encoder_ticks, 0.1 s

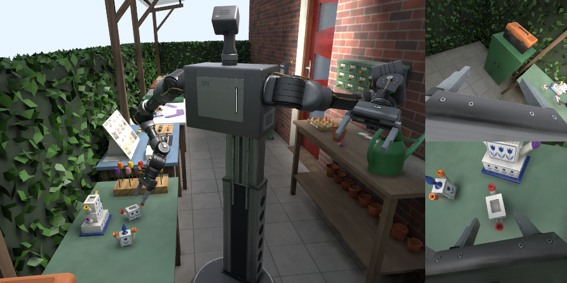R joints -17 61 -70 110 50 -42 -117, 223 -441 109, 55 -19 -81, -33 -94 0, 76. L joints 110 136 -66 138 -66 27 -80, 250 525 618, 81 -23 -54, -21 -97 10, 110. Torso joints 930. Base. Camera 1070 569 890, -79 -51 -35, -54 84 -2
1854,2738,1249,3294,2616,1570,722,76,3297,3590,1297,3623,1302,2352,1141,110,930,0,0,2048

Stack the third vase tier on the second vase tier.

1897,2713,1261,3210,2525,1590,795,76,3297,3590,1297,3624,1302,2352,1142,110,930,0,0,2048
